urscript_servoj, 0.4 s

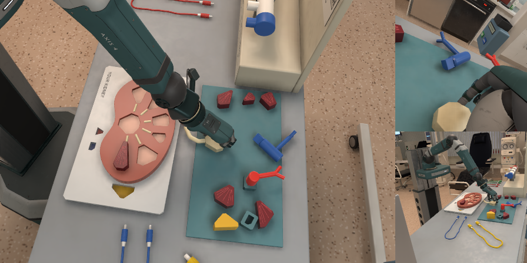R joints -8 61 88 -6 15, 701 116 881, 1 15 -99, 100 -6 0, 31, tips 15 15 124, 15 77 125, 6 45 63. Torso joints 752. Camera 779 -253 1664, -15 42 -90, 90 44 5
servoj([-0.1432, 1.0607, 1.5343, -0.1127, 0.2559])
rq_move(172)
set_thumb([0.015, 0.015, 0.124])
set_index([0.015, 0.077, 0.125])
set_middle([0.006, 0.045, 0.063])
set_torso([0.752])

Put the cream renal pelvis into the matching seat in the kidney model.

servoj([-0.1298, 0.8828, 1.7649, -0.1742, 0.2966])
rq_move(213)
set_thumb([0.015, 0.023, 0.123])
set_index([0.016, 0.069, 0.124])
set_middle([0.007, 0.045, 0.063])
